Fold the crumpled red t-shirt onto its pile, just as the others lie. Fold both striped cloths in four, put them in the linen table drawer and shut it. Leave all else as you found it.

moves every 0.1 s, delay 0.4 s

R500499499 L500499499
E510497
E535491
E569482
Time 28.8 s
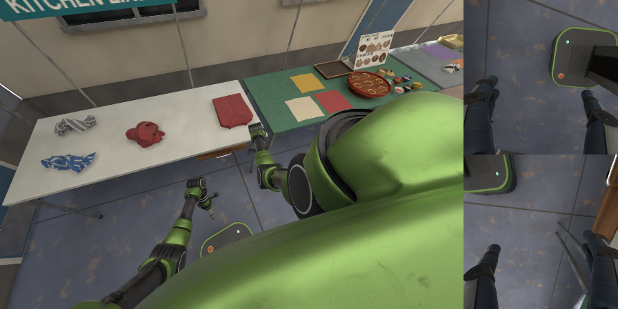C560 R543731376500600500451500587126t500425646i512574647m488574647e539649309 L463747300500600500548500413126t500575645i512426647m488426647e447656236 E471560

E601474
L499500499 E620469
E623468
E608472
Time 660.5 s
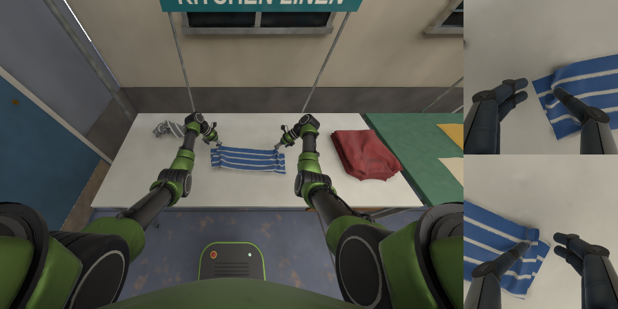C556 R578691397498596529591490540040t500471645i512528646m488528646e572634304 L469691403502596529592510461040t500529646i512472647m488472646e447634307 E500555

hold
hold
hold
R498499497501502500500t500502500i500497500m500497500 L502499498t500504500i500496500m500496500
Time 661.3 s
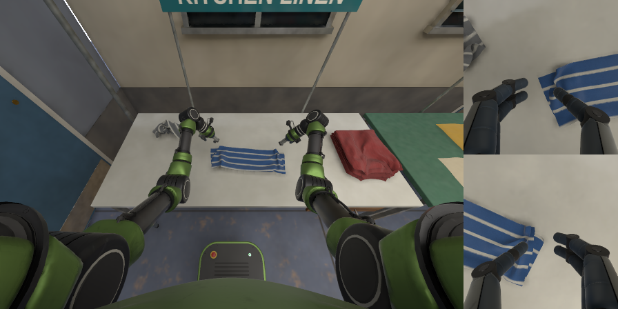C556 R581681396497594533591489539040t500471645i512528646m488528646e573636302 L467681402502594533592511462041t500529646i512472647m488472646e446637304 E500555

R490500483506519501500 L527500488498495499500
R489500481507520501500 L530499487498494499500
R488500480507521501500t500499500 L531499487498494499500
R488500480507521501500 L531500487498494499500
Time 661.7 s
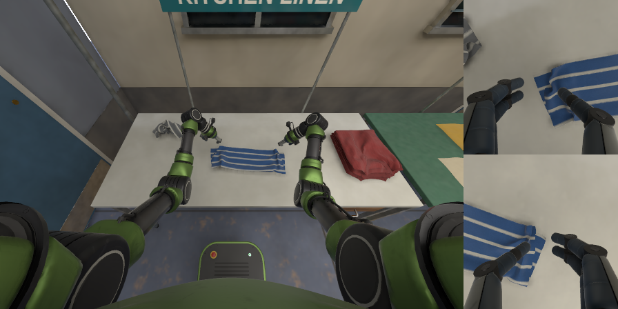C556 R579681394500593536595488530031t500476644i512524646m488524646e571640298 L471681400502595532593510464054t500536646i512465647m488465646e447637303 E500555

R488500480507522501500 L531500487498494499500
R489500480507522501500 L531500487498494498500
R488500480507522501500 L531500487498494498500
R488500481507522501500 L531500487498494498500
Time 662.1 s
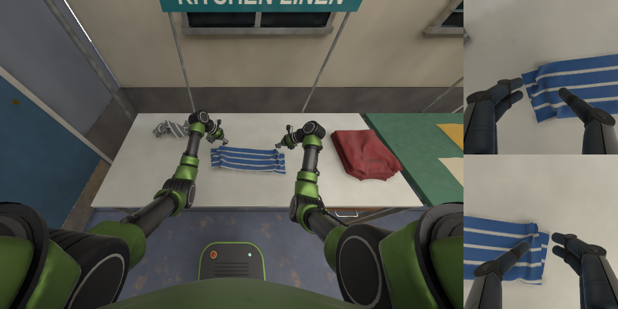C556 R576682388508591542599487508035t500473646i512525647m488525647e567647287 L480681397501595530595508469055t500537646i512465647m488465646e451639301 E500555

R488500481507521501500 L531500487497494499500
R488500481507521500500 L531500487497494499500
R488500481508522500500 L531500487497495499500
R488500481508522500500 L531500487498495499500
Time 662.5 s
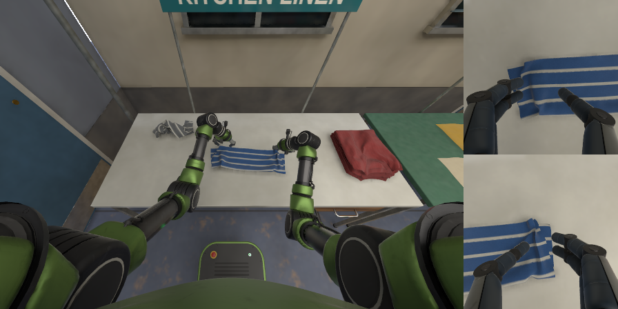C556 R573682383518588545598489483035t500473645i512525647m488525647e562654275 L490682393501596528597506475055t500537646i512465647m488465646e455641298 E500555

R489500481508522501500 L531500487498494498500
R489500481507521501500 L531500487498494498500
R488499481507521501500 L531499487498494498500
R489499482507520500500 L528499488498495499500
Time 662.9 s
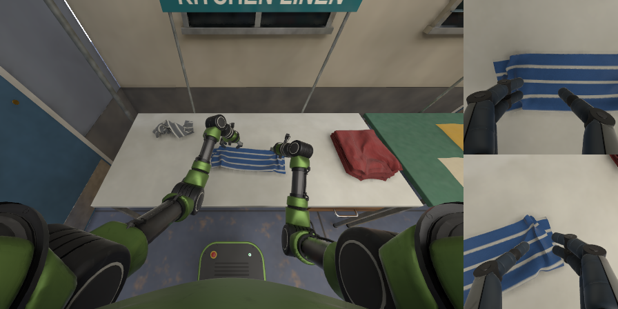C556 R570682377528584546591491460035t500473645i512525647m488525647e558657264 L500682389500597525598505481055t500537646i512465647m488465646e459641297 E500555

R490499484506518500500 L525499489498495499500
R492500488505513500500 L519499491
R494500492504509500500 L514500493499497499500
R496500495502505500500 L508500496
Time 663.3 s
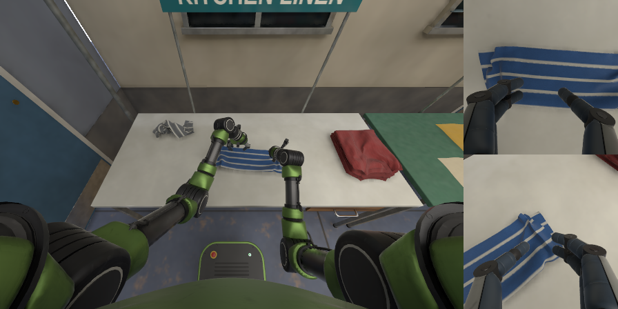C556 R566682371538581544579496439035t500473645i512525647m488525647e555659254 L510682386500597522599503488055t500537646i512465647m488465646e462641295 E500555

R498499497501503500500
hold
hold
hold
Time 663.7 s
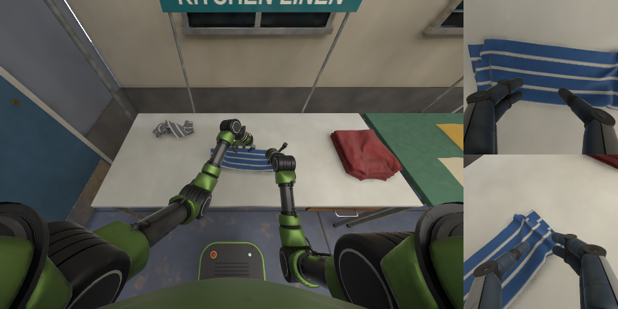C556 R564682368544579542570500428035t500473645i512525647m488525647e554659248 L516682383500598521600502492055t500537646i512465647m488465646e465641294 E500555

hold
hold
hold
R500500499
L499500500
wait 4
L499499499
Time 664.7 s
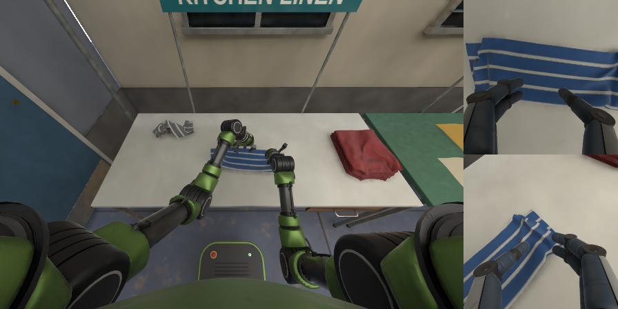C556 R564682368545579542568500427035t500473645i512525647m488525647e554659247 L517682383500598520600502492055t500537646i512465647m488465646e466641294 E500555

L498499499 B500500499
L496499499 B500500498
L494499499500499500500 B500499496
L492499500 B500499495
L490499500500498500500 B500499494
L488499500 B500499492
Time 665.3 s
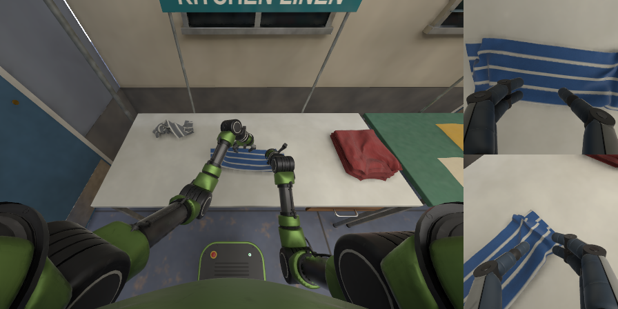C556 R564683368545579542568500427035t500473645i512525647m488525647e554659247 L516682383500598521600502492055t500537646i512465647m488465646e465641294 E500555

L485499500500498500500 B500499491
L484499500500497500500 B500499490
L482499500500497500500 B500499489
L480499500500497500500 B500498488
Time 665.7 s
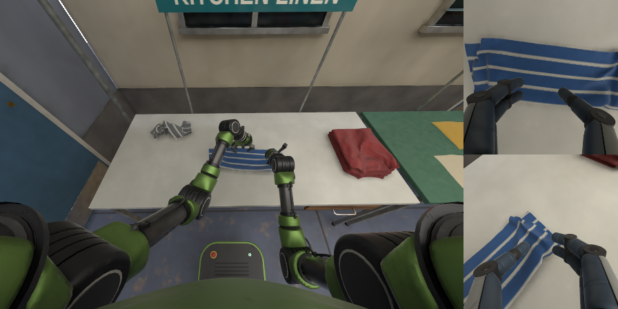C556 R564683368545579542568500427035t500473645i512525647m488525647e554659247 L514682383500598520600502493055t500537646i512465647m488465646e464642294 E500555

L478499500500497500500 B500498487
L476500500500496500500 B500498486
L475499500500496500500 B499498485
L472499500500495500500 B499498484
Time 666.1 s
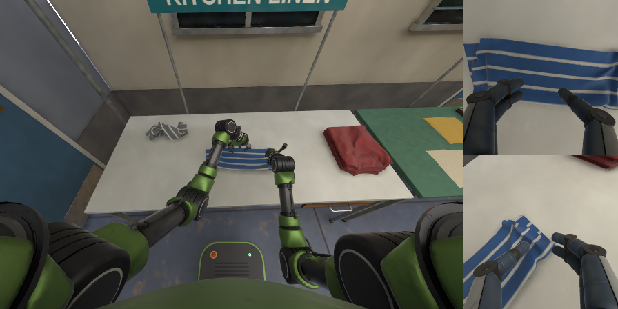C556 R564683368545579542568500427035t500473645i512525647m488525647e554659248 L509682384499598520600501496055t500537646i512465647m488465646e462643293 E500555

L471499499500495500500 B500498482
L470499498500495500500 B500497481
L468500499500495501500 B500497481
L467500498500495501500 B500497481
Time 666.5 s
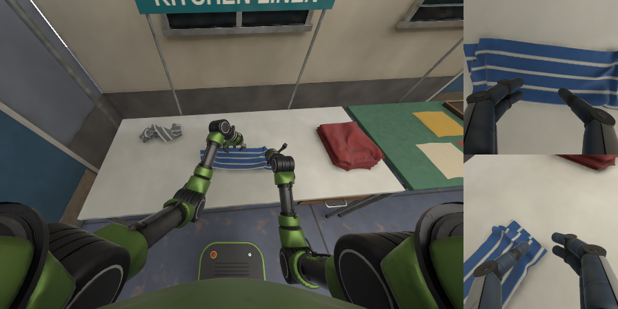C556 R564683367545579542568500427035t500473645i512525647m488525647e554659248 L502682384499598520600501500055t500537646i512465647m488465646e459644291 E500555

L465499497500495501500 B500497479
L464499497500494500500 B500497478
R500499499 L463499496500494500500 B500497478
L462500495500494500500 B499497478
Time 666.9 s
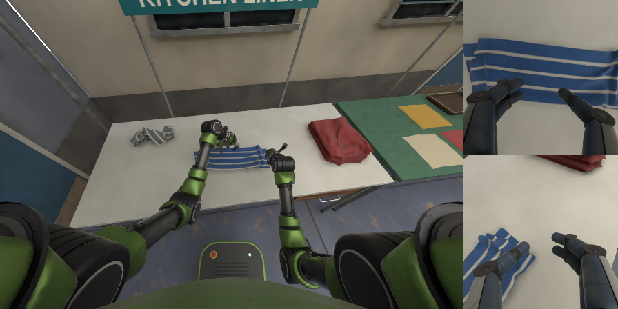C556 R564683368545579542568500427035t500473645i512525647m488525647e554659248 L492682384497598520600501506055t500537646i512465647m488465646e455646290 E500555

L462500494500494500500 B499497477
L461499494500494500500 B500497476
L460499493500493500500 B500497476
L460499493500493500500 B500497475
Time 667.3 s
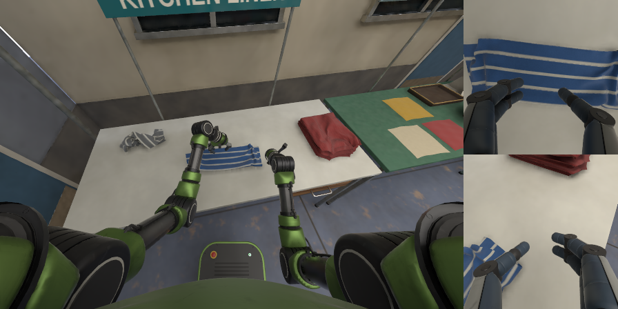C556 R564683368545579542568500427035t500473645i512525647m488525647e554659248 L481682383496598520599502512055t500537646i512465647m488465646e451648287 E500555

L459499492500493500500 B500496475
L459499490500493501500 B500496475
L459499490500494501500 B499497475
L459499489500493501500 B499497475
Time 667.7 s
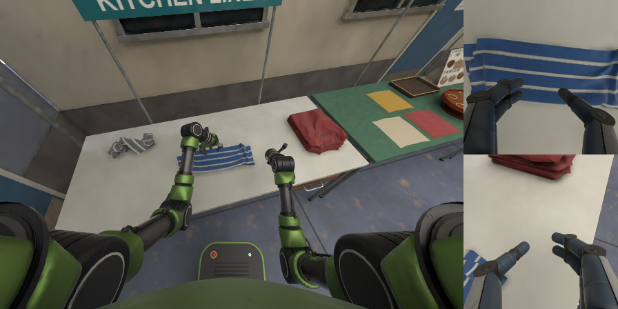C556 R564683368545579542568500427035t500473645i512525647m488525647e554659248 L468682382495598520598501519055t500537646i512465647m488465646e447650284 E500555

L458500488500493500500 B500496475
L458500487500493500500 B500496475
L460500487500493500500 B500497474
L460500486500493500500 B500497474
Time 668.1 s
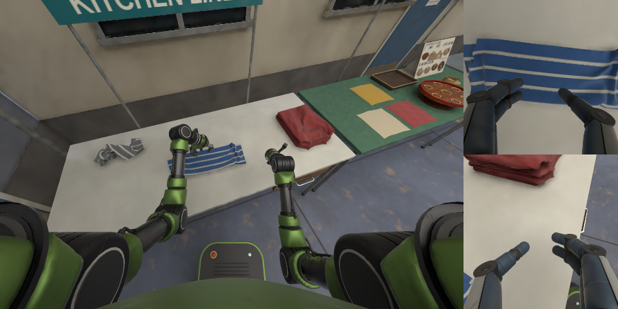C556 R564683368545579542568500427035t500473645i512525647m488525647e554659248 L455682379493598519597502526055t500537646i512465647m488465646e443651281 E500555

L460499485500493500500 B500497475
L461499484500494501500 B499496476
L462499484500494501500 B499496476
L463499483500494501500 B500497476
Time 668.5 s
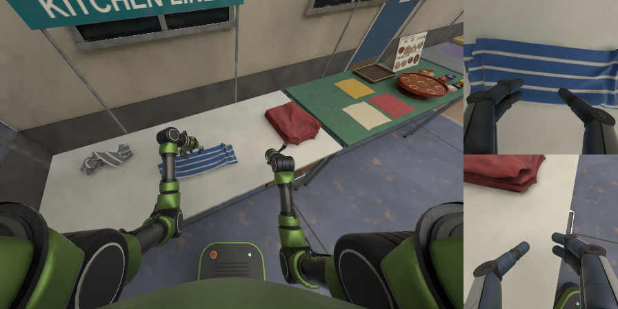C556 R564683368545579542568500427035t500473645i512525647m488525647e554659248 L442682375492598519594501533055t500537646i512465647m488465646e439653277 E500555

L464499484500493500500 B500497476
L464499484500494500500 B500497477
L466500483500494500500 B500497478
L467499482500494500500 B500497478
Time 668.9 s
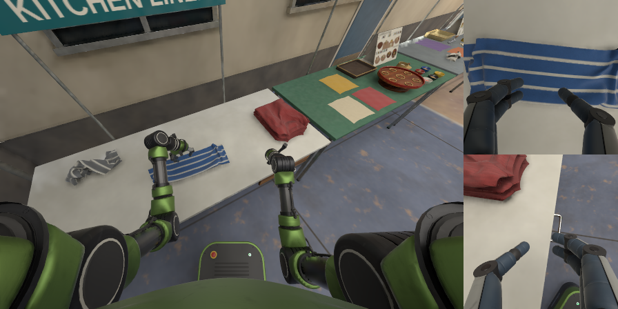C556 R564682368545579542568500427035t500473645i512525647m488525647e554659248 L430682371490598518592502540055t500537646i512465647m488465646e437654273 E500555

L468499482500494500500 B499497479
L469499483500494501500 B499497480
L471499483500495501500 B500497480
L473500483500495500500 B500497481
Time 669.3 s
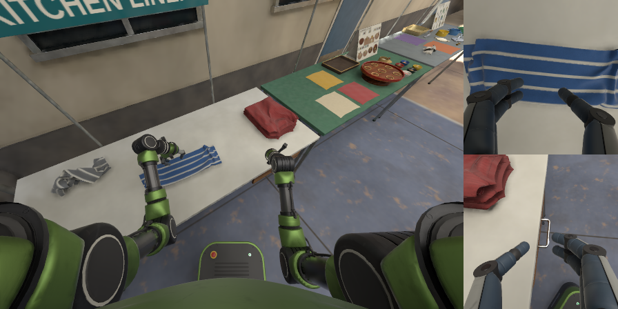C556 R565683368545579542568500427035t500473645i512525647m488525647e554659248 L419682366490598518589501546055t500537646i512465647m488465646e435655270 E500555

L474500484500495500500 B500498482
L476500484500495500500 B500498483
L477499485500495500500 B500498484
L478499485 B500498486
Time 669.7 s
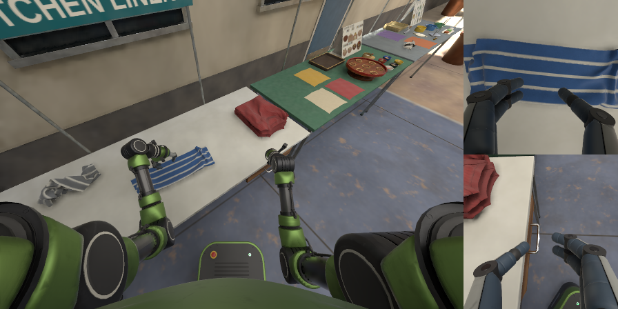C556 R564682368545579542568500427035t500473645i512525647m488525647e554660248 L409682361488598517586501551055t500537646i512465647m488465646e433656268 E500555

L480499486500496501500 B500498486
L482499487 B500498487
L484499488499496500500 B500498488
L485499488499497500500 B500499490
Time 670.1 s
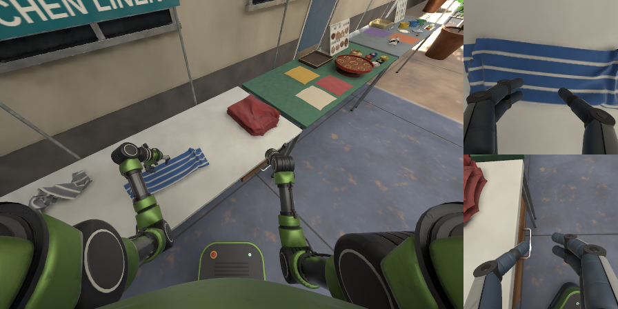C556 R565682368545579542568500427035t500473645i512525647m488525647e554659248 L401683356488598517583501556055t500537646i512465647m488465646e432656265 E500555

L487499489500497500500 B500499491
L488499491 B499499492
L490499492500498500500 B499499493
L492499493 B500499494
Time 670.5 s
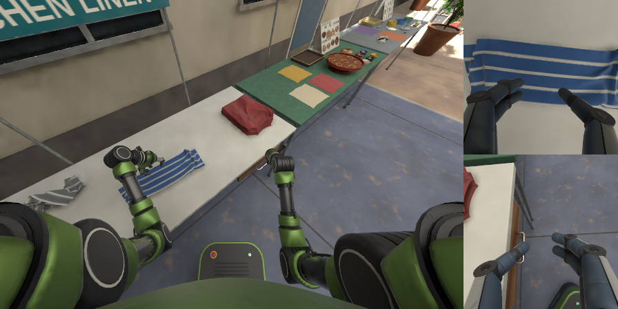C556 R564683368545579542568500427035t500473645i512525647m488525647e554659248 L395682352487598516581501559055t500537646i512465647m488465646e431656264 E500555

L494499494500498500500 B501499496
L496500496 B500500497
L497500497
hold
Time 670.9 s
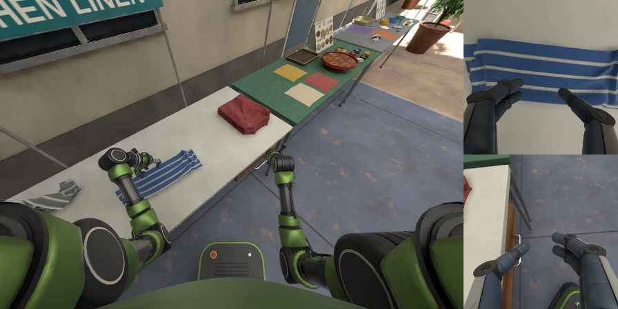C556 R565682368545579542568500427035t500473645i512525647m488525647e554660248 L392682350487598515579501561055t500537646i512465647m488465646e431657263 E500555

hold
hold
hold
R498505501
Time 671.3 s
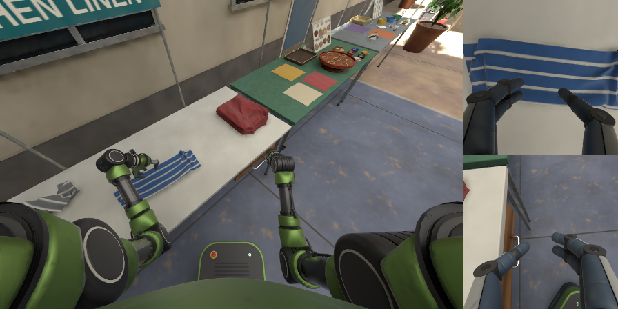C556 R564683368545579542568500427035t500473645i512525647m488525647e554659248 L390682348486598515579501562055t500537646i512465647m488465646e430657262 E500555

R494510502
R488521505
R483531507
R476542511
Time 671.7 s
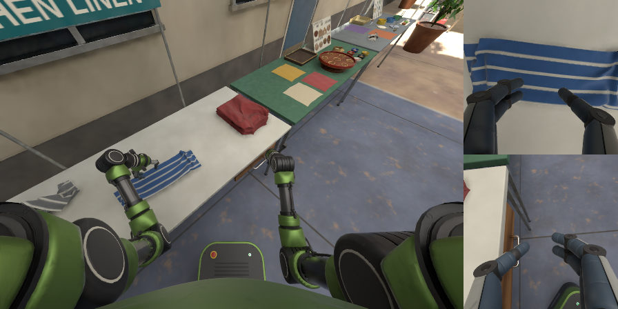C556 R564683368545579542568500427035t500473645i512525647m488525647e554659248 L390682348486598515579501562055t500537646i512465647m488465646e430657262 E500555

R472550513
R470554513
R472554513
R475551512
